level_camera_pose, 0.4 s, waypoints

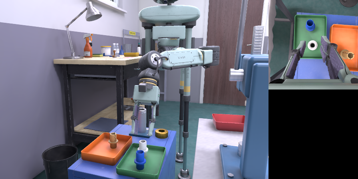R 26 266 634, -13 88 -45, -96 -1 27, 40. Camera 363, 0 20 98, 100 1 0
R506567408487588455404499527040

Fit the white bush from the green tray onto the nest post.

R507577408487588455404500527040
